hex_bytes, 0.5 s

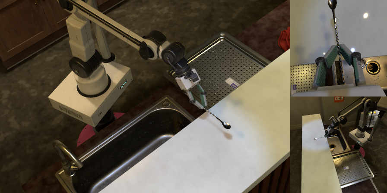R 48 1358 1036, 39 78 -49, -78 0 -63, 6. Camera 1941, -11 77 63, 99 14 0

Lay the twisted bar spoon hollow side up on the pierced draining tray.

5823035F79257FF693FFB
